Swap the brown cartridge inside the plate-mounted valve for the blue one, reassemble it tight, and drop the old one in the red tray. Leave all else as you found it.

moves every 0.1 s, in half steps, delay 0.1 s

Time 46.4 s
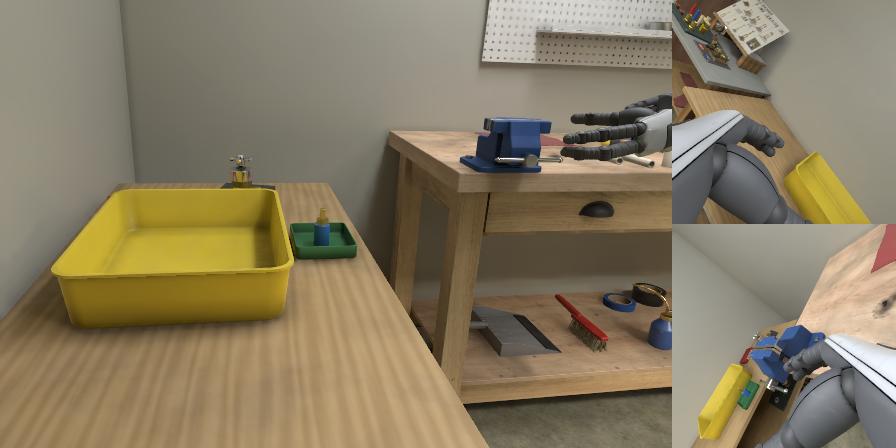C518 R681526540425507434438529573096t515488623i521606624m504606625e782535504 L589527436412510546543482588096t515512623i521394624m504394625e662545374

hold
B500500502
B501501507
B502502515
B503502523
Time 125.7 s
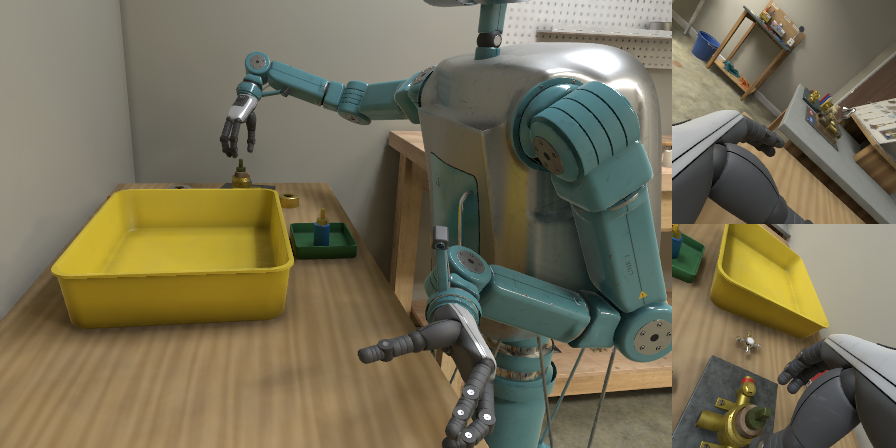C518 R445567577501600500458500409060t515509624i521584625m504584625e519536590 L524580356422513439438483576096t515512623i521394624m504394625e613590415

hold
hold
R499500497
hold
hold
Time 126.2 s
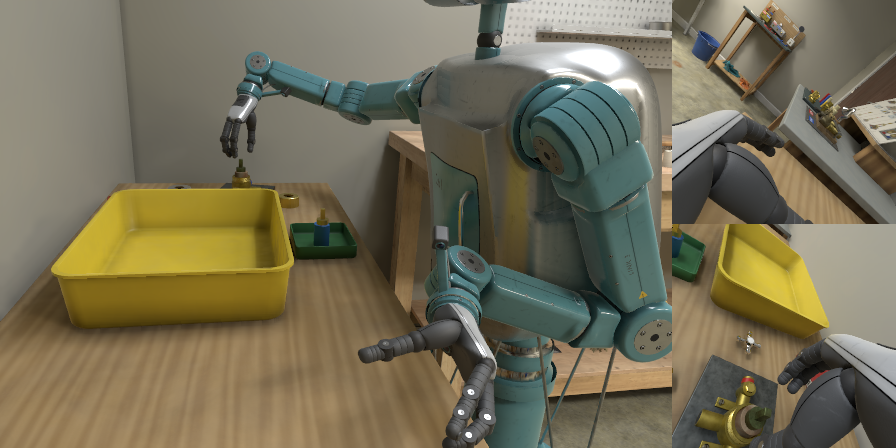C518 R445567577500600501458501409060t515509624i521584625m504584625e519536590 L524580356422513439438483576096t515512623i521394624m504394625e613590415

R498500499
hold
R500502500t500503500i500497500m500497500
R500518500t500505500i500495500m500495500
R500536500497500501500t500505500
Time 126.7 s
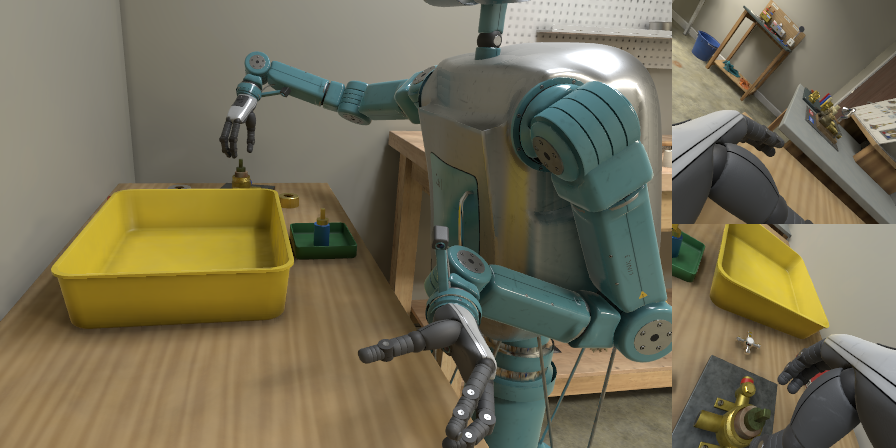C518 R445567577500600501458501409059t515509624i521583625m504583625e519536590 L524580356422513439438483576096t515512623i521394624m504394625e613590415

R500548500t500502500i500499500m500499500
R500550500t501510499i500494500m500497500
R500542500t500501500i500499500m500499500
R500530500t500509499i500494499m500496499
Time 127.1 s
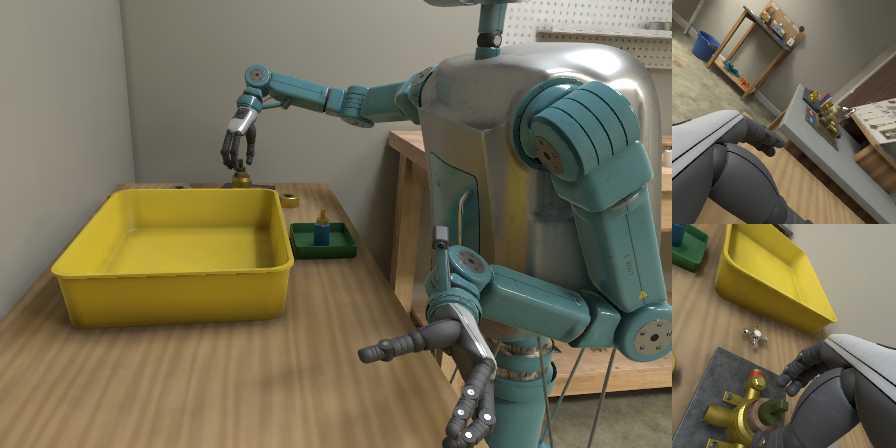C518 R445576577500600499458499409049t515515624i521579625m504579625e520539590 L524580356422513439438483576096t515512623i521394624m504394625e613590415

R500516500t500497500i500502500m500501500
Rm500501500
hold
hold
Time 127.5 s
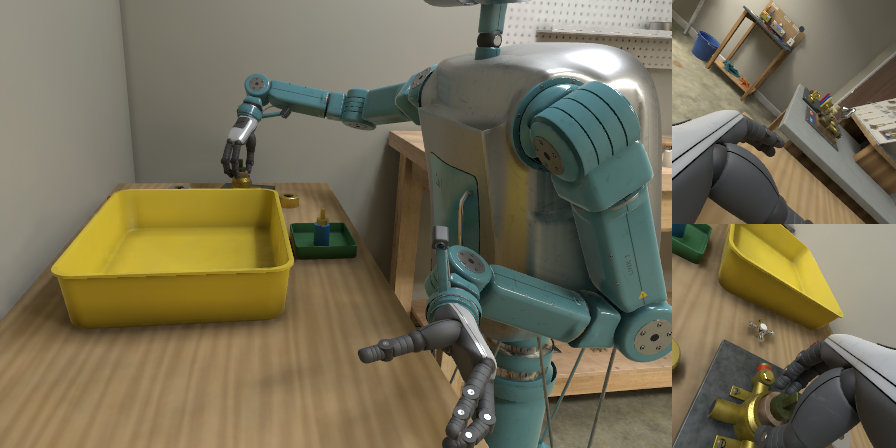C518 R445581577500600499458499409045t515517624i521577625m504578625e521540590 L524580356422513439438483576096t515512623i521394624m504394625e613590415

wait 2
Rt500505500i500495500m500496500
hold
Rm500496500
Rt500504500i500496500m500496500
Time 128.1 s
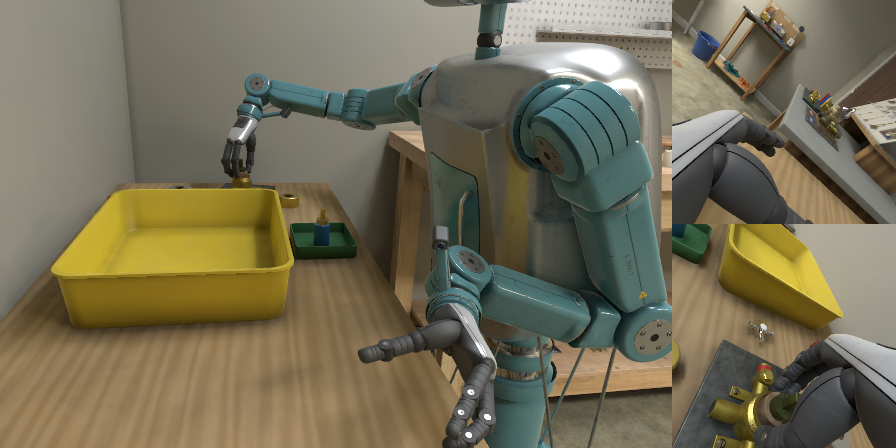C518 R445581577500600499458499409040t516519624i521574625m504575625e521540590 L524580356422513439438483576096t515512623i521394624m504394625e613590415

Ri500496500m500496500
Rt500503500i500496500m500496500
Rt499503500i500496500m500496500
Rt499503500i500496500m500496500
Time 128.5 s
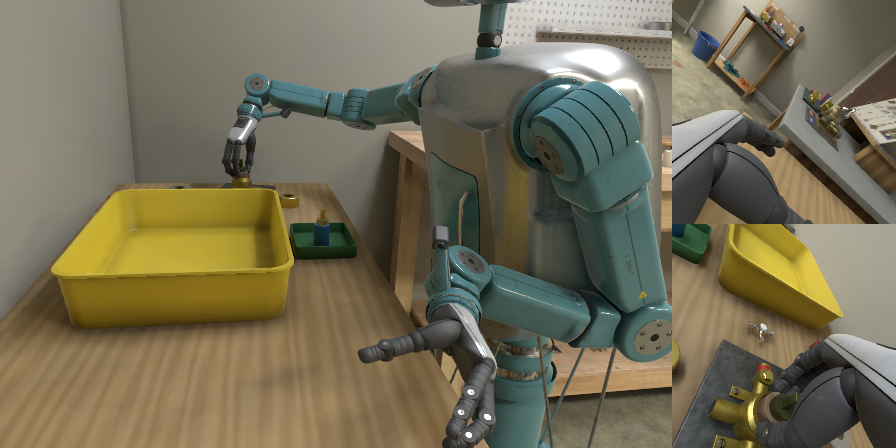C518 R445580577500600499458499409032t516522624i521570625m504570625e521540590 L524580356422513439438483576096t515512623i521394624m504394625e613590415

Rt500504500i500496500m500496500
Rt500499500i500501500m500496500
Rt501512497i500492498m500497499
Rt502525492i500484495m500493497
Rt502528491i500482494m500493497
Rt502524493i499485495
R500492500t502525492i499484495m500492497
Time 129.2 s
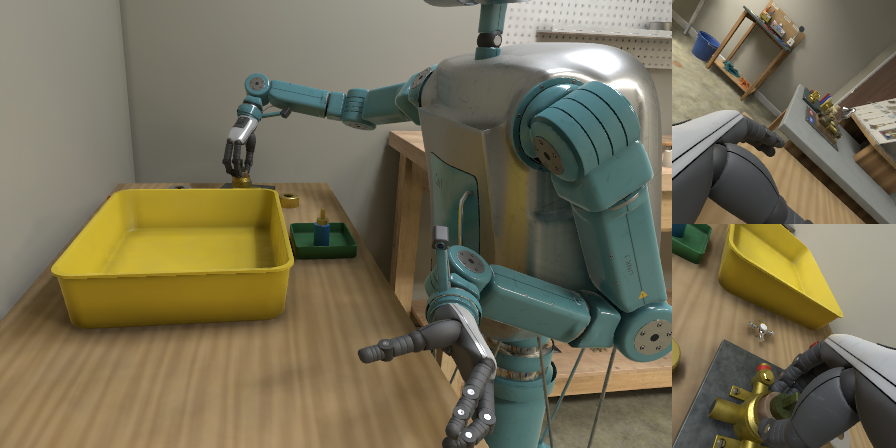C518 R445581577500600499458499409026t516526624i522566625m504567625e521540590 L524580356422513439438483576096t515512623i521394624m504394625e613590415

R500480500
R500470500t502527491i499482494m501491497
R500460500t503531489i498480493m501490496
R499454497t503534487i498478492m501489496
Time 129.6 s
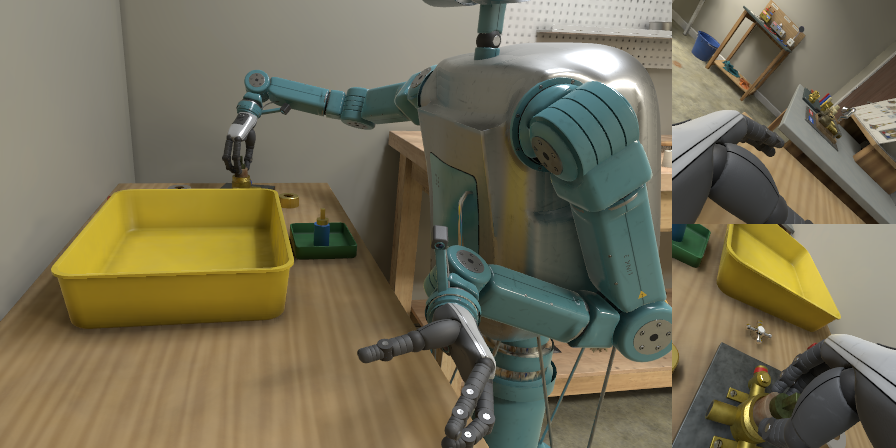C518 R445578577500600499458500409026t515526624i522566625m504567625e521540590 L524580356422513439438483576096t515512623i521394624m504394625e613590415

R498440496
R489446483502502501500
R476472464m500488495
R460512444501504498500
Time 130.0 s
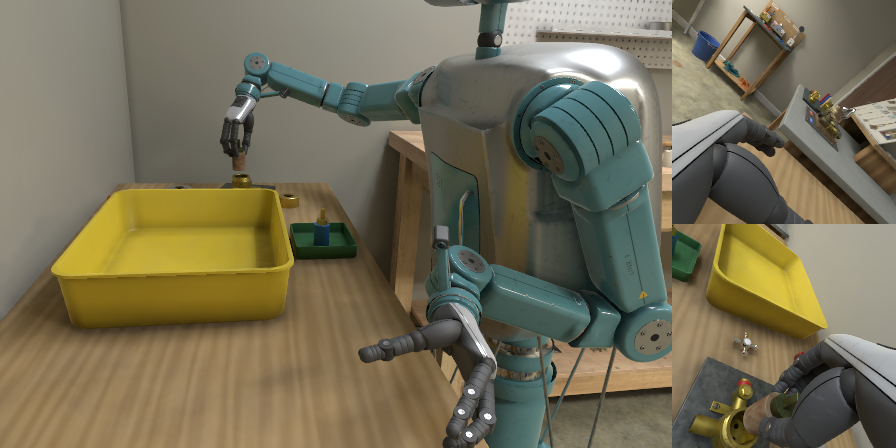C518 R444567575499600500458500409025t515526624i521567625m504567625e518537589 L524580356422513439438483576096t515512623i521394624m504394625e613590415

R448530427498506499500
R444536419500506500500
R442536418500506500500
R442538418500506500500
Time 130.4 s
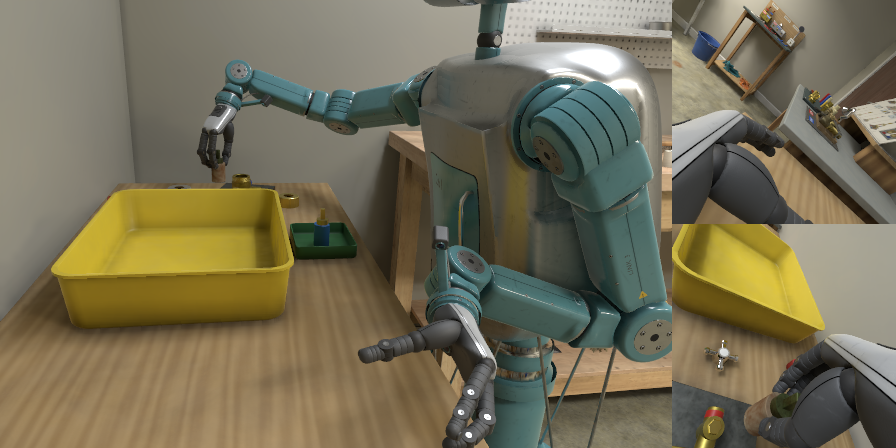C518 R433573560500600500454500411025t515526624i520567625m503567625e510542582 L524580356422513439438483576096t515512623i521394624m504394625e613590415

R442536418499506502500
R450538428
R462544446
R476542467502502501500
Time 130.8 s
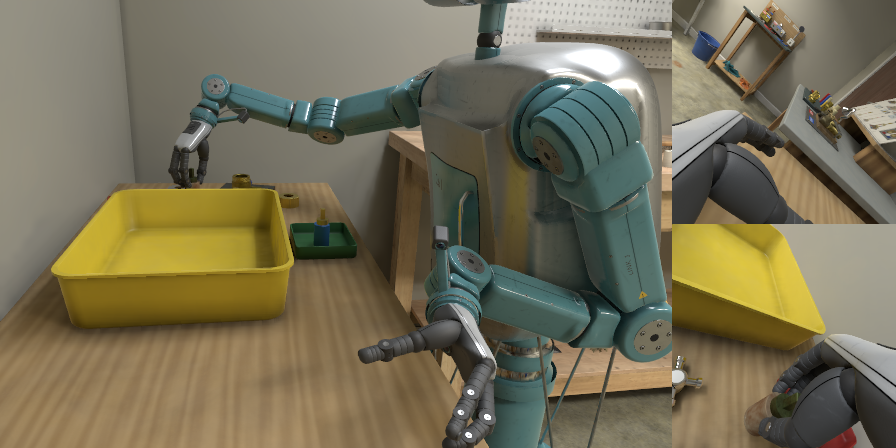C518 R421581543500600499451500413025t515526624i520567625m503567625e500546571 L524580356422513439438483576096t515512623i521394624m504394625e613590415

R490534486e497506491
R498522496
hold
hold
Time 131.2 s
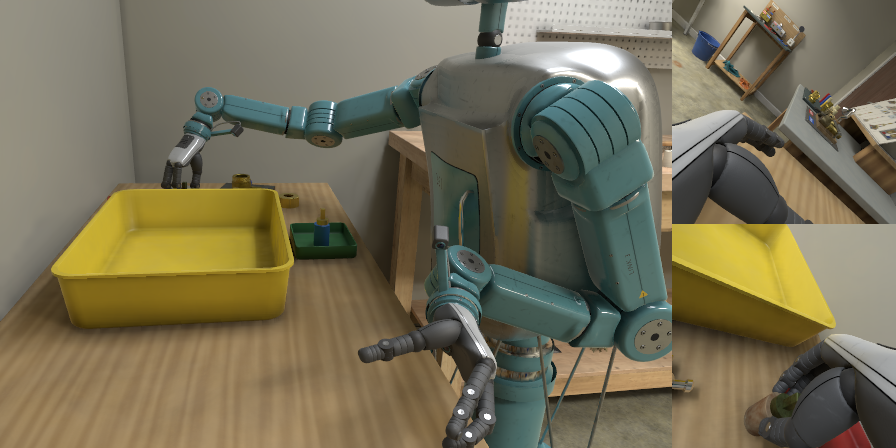C518 R419587541500600500451500413025t515526624i520567625m503567625e498548567 L524580356422513439438483576096t515512623i521394624m504394625e613590415

hold
Rt501518495i500488497m501494498
R500500500t500499500i500499500m500499500
R500498500i500501500m500501500
Rt500499500i500502500m500502500
R500496500t500499500i500502500m500502500
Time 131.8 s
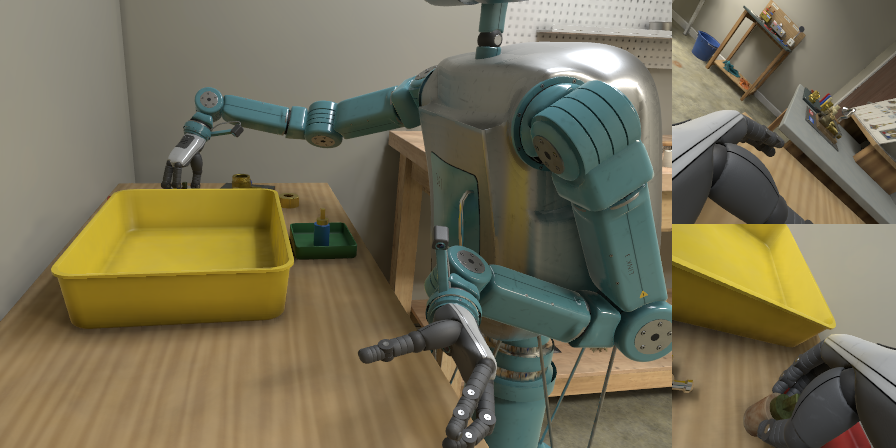C518 R419587540500600500451500413029t515524624i521568625m503568625e498548567 L524580356422513439438483576096t515512623i521394624m504394625e613590415

R500492500t500498500i500502500m500503500
R504476498t500491500i500508500m500508500
R514462493500498500500i500509500m501509500
R537452481500488500500m501506500
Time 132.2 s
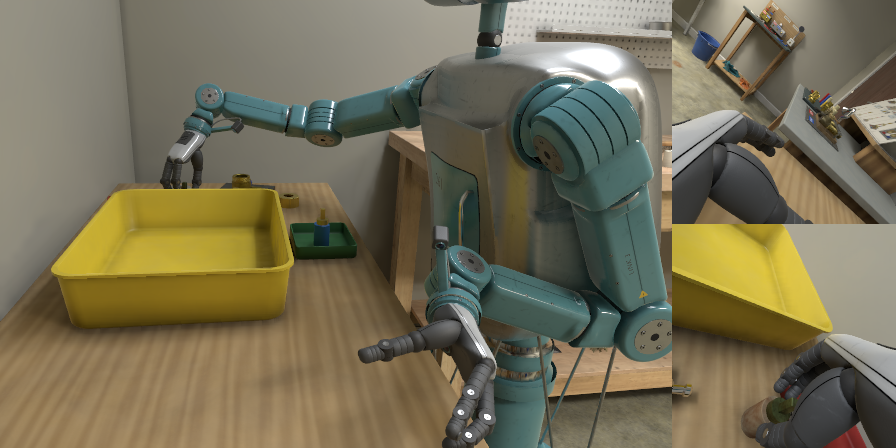C518 R420584540500600500451500413040t515519624i521574625m503574625e498547568 L524580356422513439438483576096t515512623i521394624m504394625e613590415

R561452471498476499500t500498500
R576454462498470499500
R581458458498470499500
R586466454500468500500
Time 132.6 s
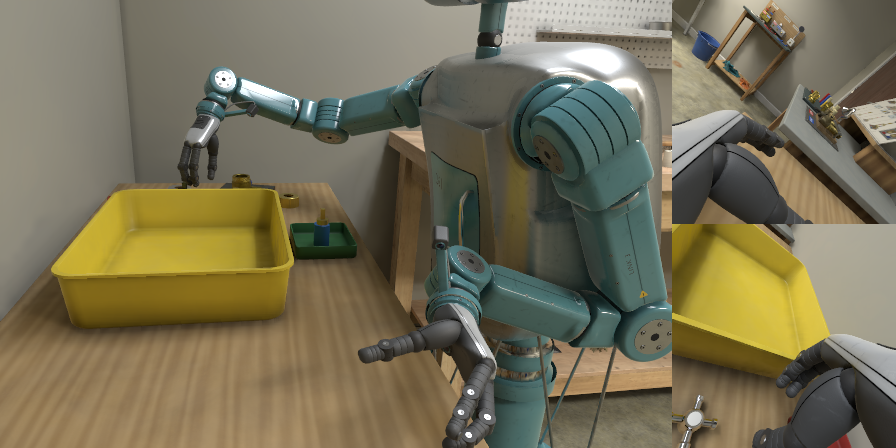C518 R433574533500600500466500406048t515515624i521579625m504578625e502546574 L524580356422513439438483576096t515512623i521394624m504394625e613590415

R589476454500468500500
R592486453499466497500
R594496452499466497500e523500520
R593500451498466499500e521500519
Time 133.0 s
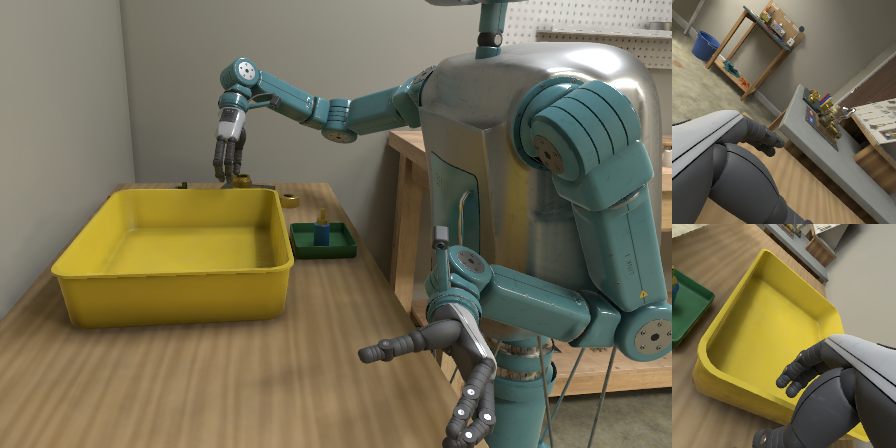C518 R451569524499600500489500401048t515515624i521579625m504578625e508547579 L524580356422513439438483576096t515512623i521394624m504394625e613590415

R593502451498466499500
R593504451499464497500
R593504451499464497500
R594508450498466499500
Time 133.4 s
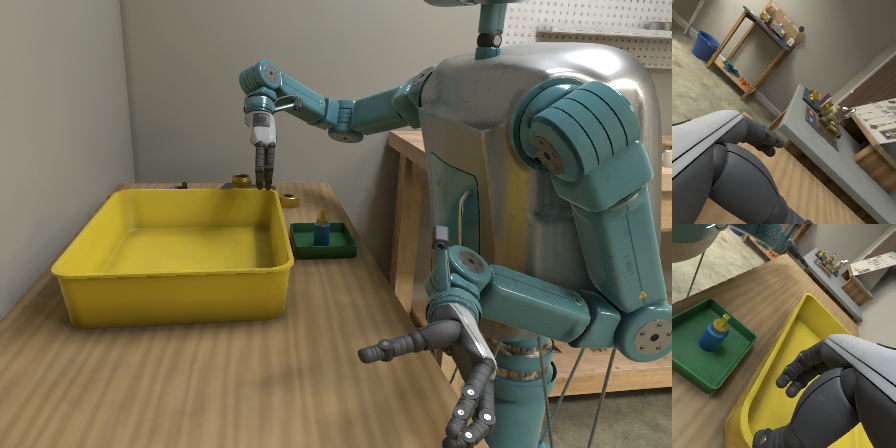C518 R471570514499600501514501401048t515515624i521579625m504578625e512547582 L524580356422513439438483576096t515512623i521394624m504394625e613590415

R593510451498466499500
R593510451498466499500
R589510454499466497500
R577508460499472497500
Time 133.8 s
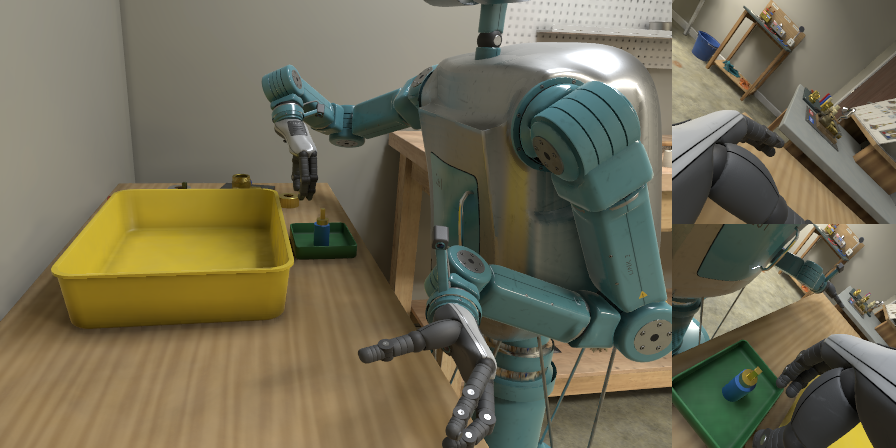C518 R491572503499600500538500408048t515515624i521579625m504578625e512550581 L524580356422513439438483576096t515512623i521394624m504394625e613590415

R560506468498478499500
R534504482500488500500
R512502493
hold
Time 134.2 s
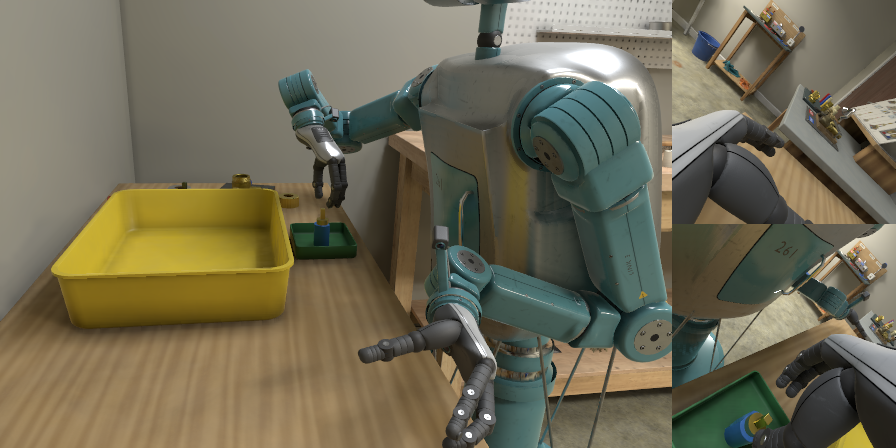C518 R501573498499600500550500413048t515515624i521579625m504578625e510554577 L524580356422513439438483576096t515512623i521394624m504394625e613590415

R500500500498500499500
hold
hold
R492516502
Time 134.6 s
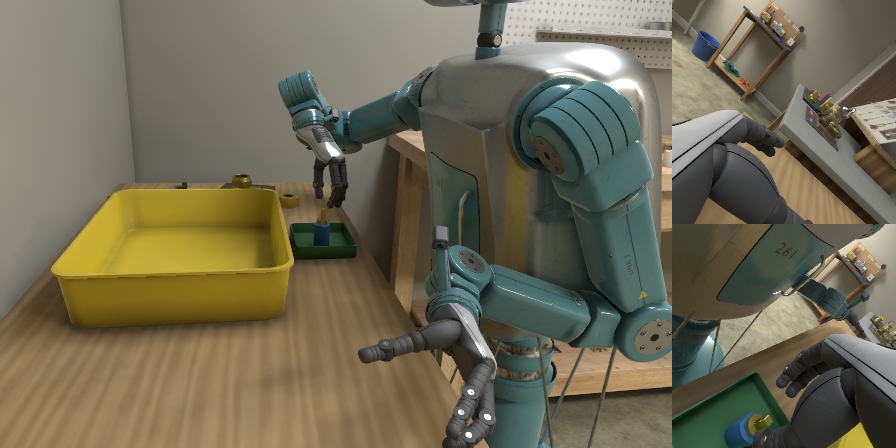C518 R501573498500600499550500413048t515515624i521579625m504578625e510554577 L524580356422513439438483576096t515512623i521394624m504394625e613590415

R489534502501498498500
R492546502
R497550501
R500542500
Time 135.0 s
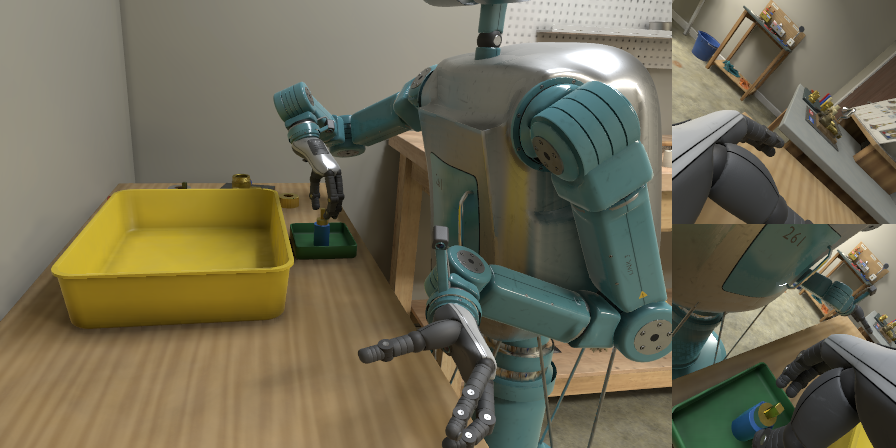C518 R500580498501600500551499414048t515515624i521579625m504578625e511556577 L524580356422513439438483576096t515512623i521394624m504394625e613590415

R500530500
R500516500
hold
hold
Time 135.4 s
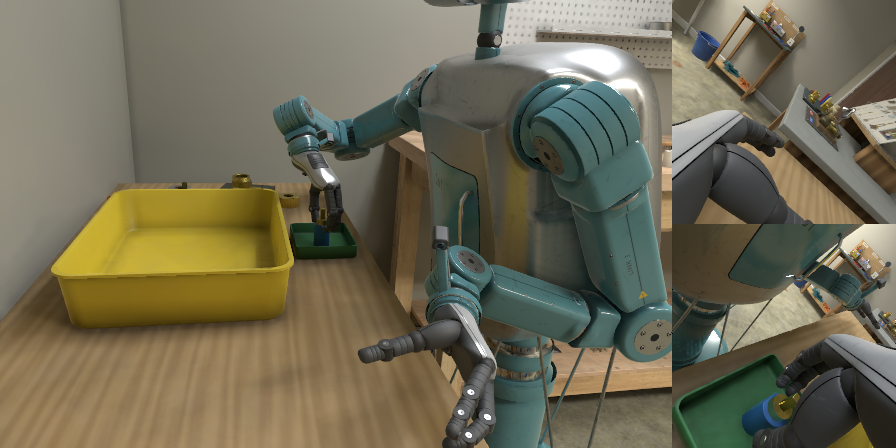C518 R500586498501600500551500414048t515515624i521579625m504578625e514558578 L524580356422513439438483576096t515512623i521394624m504394625e613590415

hold
Rt500506500i500495500m500495500
hold
Rt500506500i500495500m500495500
Rt500505500i500495500m500495500
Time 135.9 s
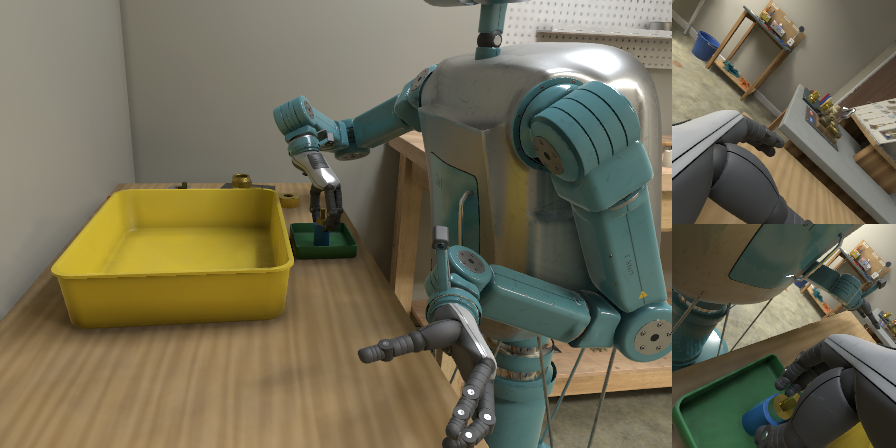C518 R500586498501600500551500414039t515520624i521575625m504574625e514558578 L524580356422513439438483576096t515512623i521394624m504394625e613590415

Rt500504500i500495500m500495500
Rt500504500i500495500m500495500
Rt500504500i500495500m500495500
Rt500500499i500495500m500501500
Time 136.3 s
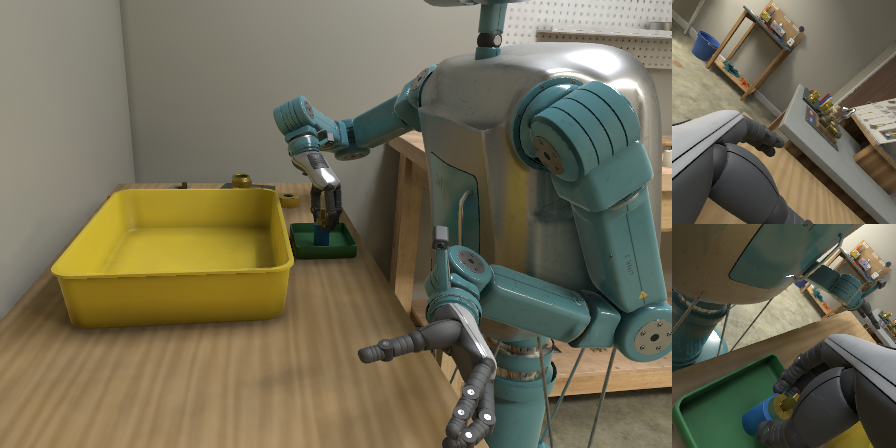C518 R500586498501600500551500414030t515524625i521569626m504569625e514558578 L524580356422513439438483576096t515512623i521394624m504394625e613590415

Rt500506498i500496499m500498499
Rt502519495i500490497m500495498
Rt502525493i500487496m500492498
hold
